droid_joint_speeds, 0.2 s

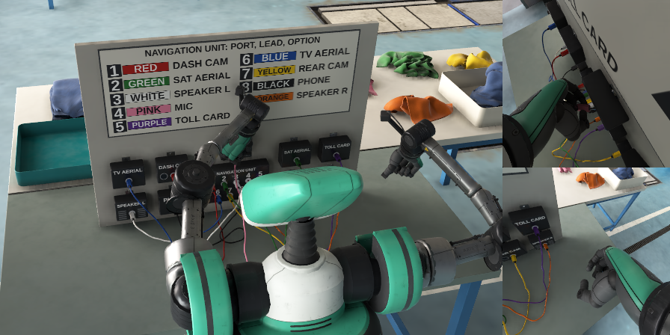R joints 145 93 -110 117 -99 91 -98, 455 -397 256, 11 40 -91, 62 -75 -25, 9, tips 18 30 107, 17 65 108, 6 43 74, -10 41 66, -21 39 60. L joints 117 -4 -97 42 -93 95 -39, 659 -24 237, 29 -41 -86, -4 -91 42, 0, tips 11 -38 103, 18 -57 108, 6 -46 63, -10 -43 55, -22 -41 51. Torso joints 203. Base. Camera -833 367 1272, 79 -23 -57, -25 -97 3

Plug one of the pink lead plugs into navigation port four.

[0.01, 0.02, 0.01, 0.03, 0.00, 0.02, 0.00, 0.90, 0.000, 0.000, 0.000, 0.000, 0.000, 0.000, 0.000, 0.000, 0.000, 0.000, 0.000, 0.000, 0.000, 0.000, 0.000, 0.04, 0.14, 0.02, 0.29, 0.01, 0.02, 0.15, 1.00, -0.037, 0.058, 0.034, -0.018, -0.067, 0.051, 0.000, 0.000, 0.000, 0.000, 0.000, 0.000, 0.000, 0.000, 0.000, 0.000, 0.000, 0.000, 0.00]
